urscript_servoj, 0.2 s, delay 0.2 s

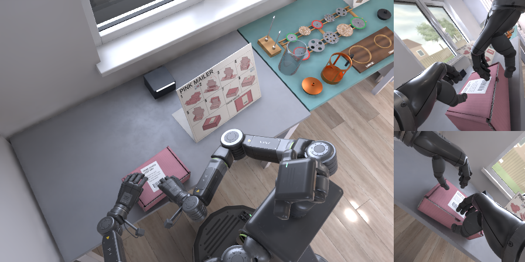R joints 62 -11 -91 94 10 -111 98, 390 150 99, 24 -5 -97, 96 -13 24, 34, tips 15 22 124, 21 71 126, 4 71 125, -13 72 122, -28 74 109. L joints 74 63 -101 89 5 43 63, 477 196 129, 21 -64 -74, -24 70 -67, 36, tips 15 -22 124, 21 -72 125, 4 -72 126, -12 -73 122, -27 -75 109. Torso joints 299. Base. Camera 95 399 1428, 26 -36 -89, -75 -66 5
servoj([1.0806, -0.1895, -1.5863, 1.6455, 0.1775, -1.9447, 1.7053]) # right
rq_move(164) # right
set_thumb([0.015, 0.022, 0.124]) # right
set_index([0.021, 0.071, 0.126]) # right
set_middle([0.004, 0.071, 0.125]) # right
set_ring([-0.013, 0.072, 0.122]) # right
set_little([-0.028, 0.074, 0.109]) # right
servoj([1.2980, 1.0960, -1.7645, 1.5449, 0.0842, 0.7554, 1.0909]) # left
rq_move(161) # left
set_thumb([0.015, -0.022, 0.124]) # left
set_index([0.021, -0.072, 0.125]) # left
set_middle([0.004, -0.072, 0.126]) # left
set_ring([-0.012, -0.073, 0.122]) # left
set_little([-0.027, -0.075, 0.109]) # left
set_torso([0.299])
set_base([0.000, 0.000, 0.0000])

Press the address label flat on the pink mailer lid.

servoj([1.0630, -0.1909, -1.6030, 1.6250, 0.1611, -1.9265, 1.7141]) # right
set_index([0.021, 0.072, 0.125]) # right
set_little([-0.027, 0.075, 0.109]) # right
rq_move(160) # left
set_thumb([0.015, -0.021, 0.125]) # left
set_base([0.000, 0.000, 0.0004])
